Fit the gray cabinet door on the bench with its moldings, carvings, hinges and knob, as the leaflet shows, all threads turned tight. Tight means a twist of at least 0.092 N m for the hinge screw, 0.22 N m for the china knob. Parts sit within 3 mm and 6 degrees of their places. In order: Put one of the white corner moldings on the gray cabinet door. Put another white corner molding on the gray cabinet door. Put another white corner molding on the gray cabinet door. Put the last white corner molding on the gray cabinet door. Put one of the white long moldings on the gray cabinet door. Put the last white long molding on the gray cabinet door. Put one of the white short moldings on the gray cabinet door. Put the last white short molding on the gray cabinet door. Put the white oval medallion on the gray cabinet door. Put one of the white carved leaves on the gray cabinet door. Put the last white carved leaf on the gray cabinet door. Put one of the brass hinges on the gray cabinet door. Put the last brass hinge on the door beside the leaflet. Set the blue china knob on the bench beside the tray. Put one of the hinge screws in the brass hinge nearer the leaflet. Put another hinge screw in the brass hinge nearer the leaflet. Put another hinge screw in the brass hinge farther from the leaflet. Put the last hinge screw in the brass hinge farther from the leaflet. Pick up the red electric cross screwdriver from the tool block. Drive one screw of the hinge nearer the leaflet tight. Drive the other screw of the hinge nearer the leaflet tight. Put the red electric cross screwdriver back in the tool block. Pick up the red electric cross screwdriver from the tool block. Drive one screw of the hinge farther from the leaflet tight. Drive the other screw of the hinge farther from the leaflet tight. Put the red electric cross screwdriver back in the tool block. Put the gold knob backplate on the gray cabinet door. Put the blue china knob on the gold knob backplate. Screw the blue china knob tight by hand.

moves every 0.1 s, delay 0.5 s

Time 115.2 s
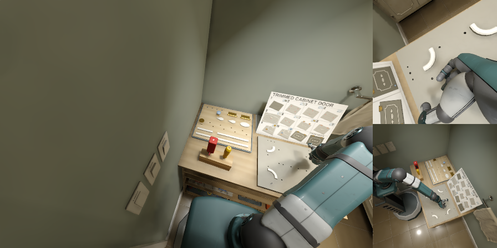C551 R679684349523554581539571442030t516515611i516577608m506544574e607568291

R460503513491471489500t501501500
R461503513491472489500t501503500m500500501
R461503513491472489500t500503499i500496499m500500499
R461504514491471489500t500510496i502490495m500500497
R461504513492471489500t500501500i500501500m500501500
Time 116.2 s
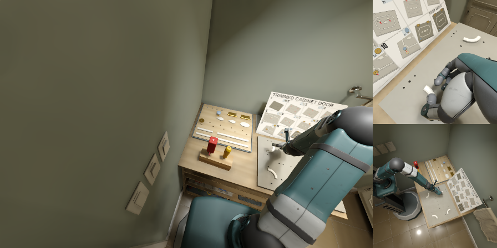C551 R636688360475581552595530499009t517529605i518562606m506543573e593561298

R457505513494472488500
R456505513495471488500
R455505513495471488500
R454506513496472488500
R455505512497474489500
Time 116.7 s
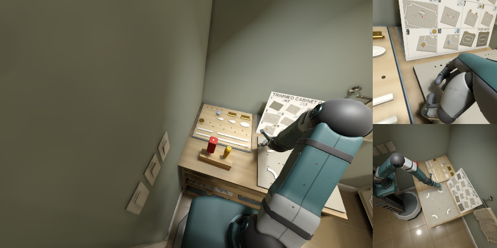C551 R616691365473593526588513546012t517528606i518566607m506543574e585560304

R458505511498478491500
R465504509499485495500
R473503507499492499500
R480501505500495500500
R484501504
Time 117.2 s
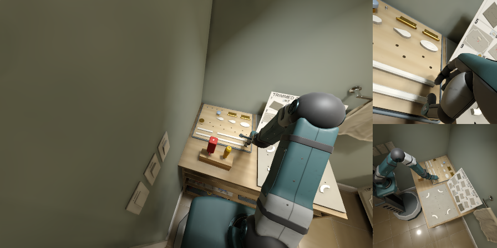C551 R595694370488599506555502583012t517528606i518566607m506543574e575560310

R491500502
R496500501500500500500
hold
R500500500500500500500
R500500500
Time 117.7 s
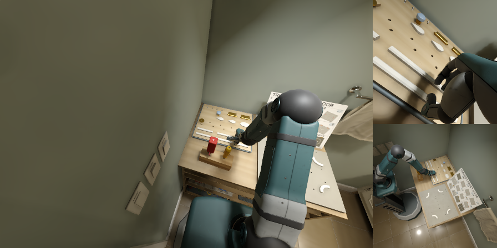C551 R579696374496600501532500595012t517528606i518566607m506543574e567561313

hold
R500501500
R500510500
R500518501
R500520501
R500515501
R500509499
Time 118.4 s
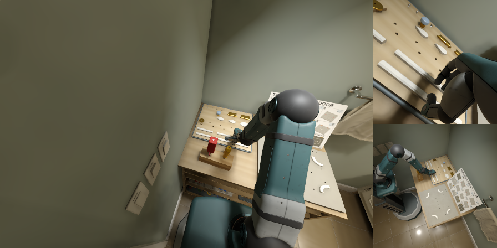C551 R577696375495600502531500595012t517528606i518566607m506543574e566562314

R500505499
hold
hold
hold
Rt500505500i500495500
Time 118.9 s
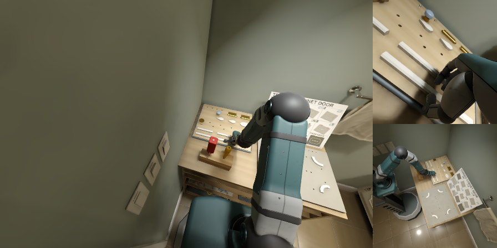C551 R577703375495600502531500595012t517528606i518566607m506543574e567567318

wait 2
Ri500495500
Rt500501500
Rt500498500i501495500
Ri500499500
Rt500501499i500499499
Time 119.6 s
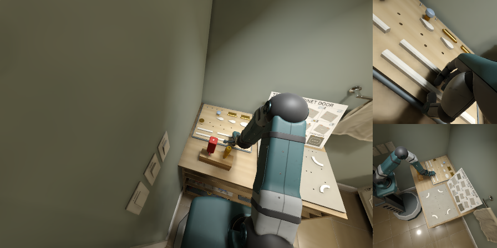C551 R577704375495600502531500595007t517531606i518563608m506543574e567568319

Rt500503498i500498498m500500497
Rt501504498i501497498
Ri501496499m500500497
Rt501504499i501495498m500500497
Rm500500497
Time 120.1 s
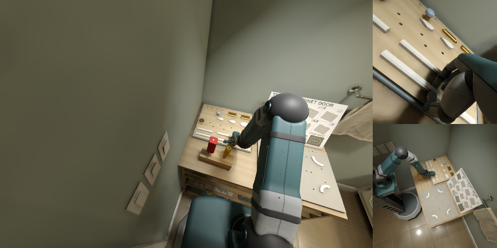C551 R577704375495600502531500595004t517532606i519558608m506543574e567568319

Rt500505498i501494497m500500497
Ri501493497m500500497
R500499500
R500495500m500500497
R500490500
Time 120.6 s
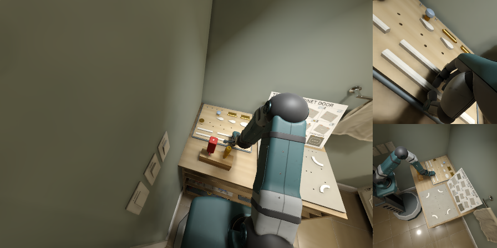C551 R577704375495600502531500595002t518533606i519558608m506543570e567568319

R500485500
R505482498500501500500t500506497m500501498
R515479495500503500500
R529480490500507500500
R542483485499510500500
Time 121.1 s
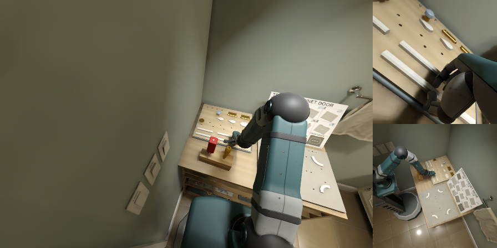C551 R577703375495600502531500595002t518533607i519558608m506544565e567567318

R550486483499512500500
R553489482500512500500
R555493481500513500500
R556495481500513500500
R557496480500512500500
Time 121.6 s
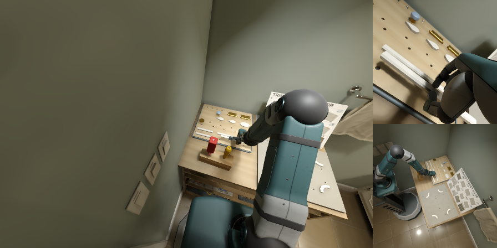C551 R587692371495600502540500592003t518533607i519558608m506545563e571559310

R556497480500512499500
R557499480500512500500
R557500480500512500500
R556502480500511499500
R556504479500510499500
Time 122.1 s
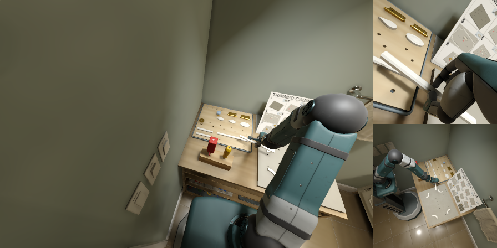C551 R612689363495600503558500582003t518533607i519558608m506545563e580557304

R554506480500510500500
R549508482500509500500
R541510484500507500500
R531512488500505499500
R521514492500503499500
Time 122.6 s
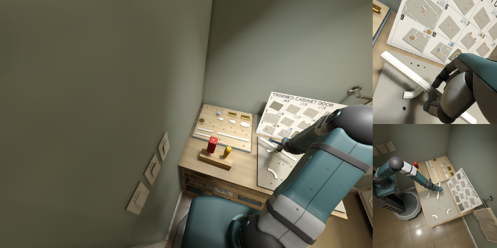C551 R641689353496600504574500568003t518533607i519558608m506545563e593559297

R512515495500502500500
R505514497
R501512499
R500510499
R500508500
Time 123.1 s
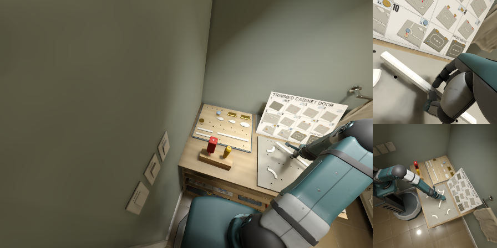C551 R661694346497600504582500557003t518533607i519558608m506545563e604567294

R500505500
hold
hold
R500501500500500500500
R499500500
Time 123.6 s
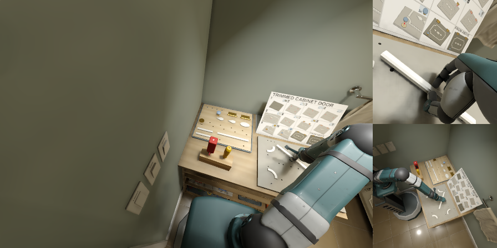C551 R664701345496600504583501556003t518533607i519558608m506545563e608572295

R498500499
R497501498
R496501498
R497502498
R498502498
R498503498
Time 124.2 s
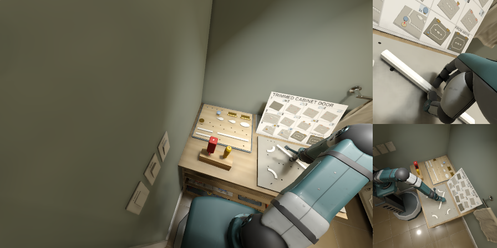C551 R664701345497600504583500556003t518533607i519558608m506545563e608573295

R499503499
R501502500
R501501501
hold
hold
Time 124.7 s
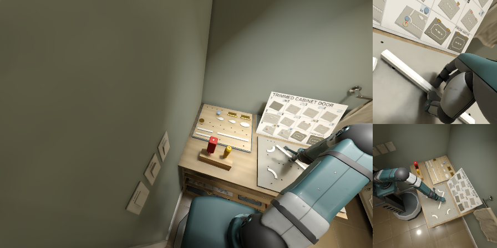C551 R662701344497600504583500556003t518533607i519558608m506545563e608572295

hold
R503500502498496498500
R506500505495492496500
R506500508494488495500
R506500508493487494500
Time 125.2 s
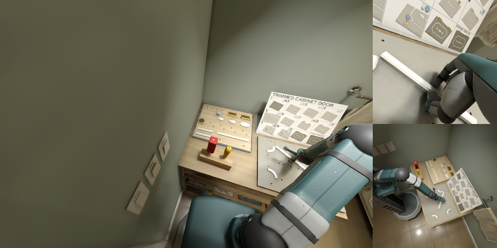C551 R662702344497600504583500556003t518533607i519558608m506545563e608573295

R506500507493486493500
R506500508493486493500
R506500509494486492500
R505500509494486492500
R504500509494486491500
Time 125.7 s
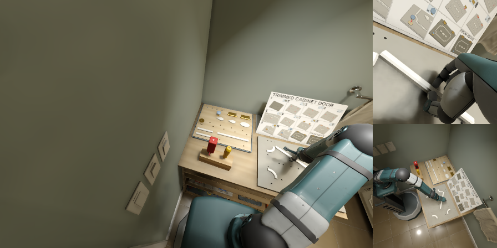C551 R664702346501600499577500564003t517533607i519558608m506545563e608574296

R503500509495487491500
R503501508495488491500
R502500507496489492500
R502500506497490493500
R501501505497492494500
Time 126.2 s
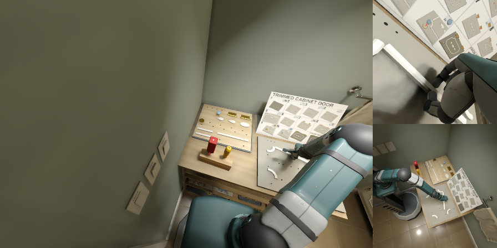C551 R668701350518598488556500583003t518533607i519558608m506545563e608577299

R501500504498493494500
R501500504498494495500
R500501503499496496500
R500501502499497497500
R500502502499497497500
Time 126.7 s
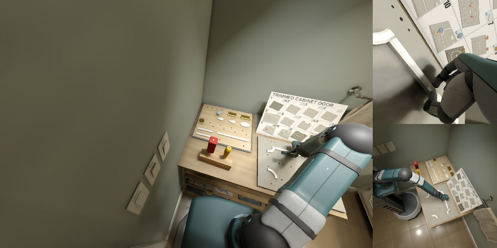C551 R670701354535593486538500593003t518533607i519558608m506545563e607578300

R501502503499497497500
R501503502
R500502501500500500500
R501503501
hold
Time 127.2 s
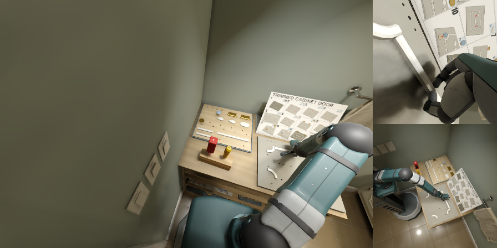C551 R671701355542590487530500595003t517533607i518558609m506545563e607579301

hold
Rt500503498i500497498
R500502502t501500500i500499500
Rt500498500i500502500
Rt500495500i500505500
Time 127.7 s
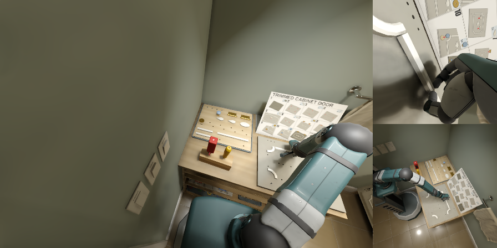C551 R671702356544589487528500596003t517533607i518557608m506545563e607580302

R501501501t500491501i499511500m500499503
Rt500491501m500500506
R501499499t500496500m500499507
Rt500501499m500500506
Ri500500499m500500505
R500498500t500502499
R500495500m500500502
R500492500
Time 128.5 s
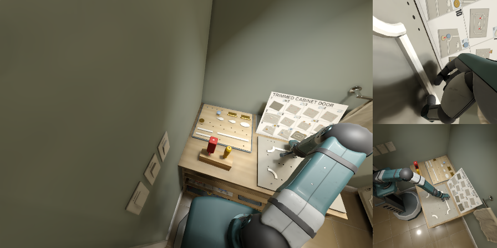C551 R671702356544589487528501596015t517525607i518566608m506544566e607580302

R500488500t500501500m500500501
R500483500
R500484500
hold
R500498500
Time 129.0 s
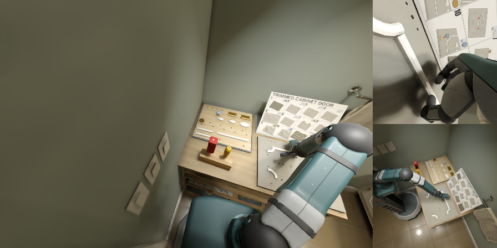C551 R671701356544589487528500596015t517526606i518568607m506544573e607578301

hold
hold
R497492501501502502500t500501500i500499500
R493486502502503503500t500505499i500496499m500500498
R481486506504505506500t500502500i500498500m500500499
